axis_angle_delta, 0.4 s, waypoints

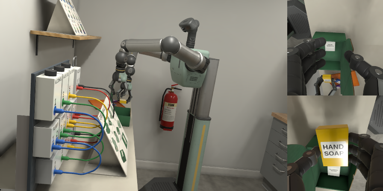R 475 -139 971, 13 8 -99, -99 8 -13, 46, tips 0 -34 145, 23 30 147, 0 30 146, -23 30 147. L 577 189 1096, -4 -18 -98, 97 -22 0, 34, tips 0 26 145, 23 -25 146, 0 -25 146, -23 -25 147. Base. Camera 849 1787 1451, -26 -94 -21, -96 24 13

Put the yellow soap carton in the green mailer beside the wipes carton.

right position: 2.8 10.5 -0.6; rotation: -0.52 0.32 -0.79 9.5; gripper: 3.1; thumb: 0.0 0.9 -0.2; index: 0.0 -0.5 -0.1; middle: 0.0 -0.4 -0.1; ring: 0.0 -0.5 -0.1
left position: 0.0 0.3 -0.1; rotation: -1.00 0.03 0.05 0.1; gripper: 3.4; thumb: 0.0 0.0 0.0; index: 0.0 0.0 0.0; middle: 0.0 0.0 0.0; ring: 0.0 0.0 0.0
base: 0.0 0.0 0.0
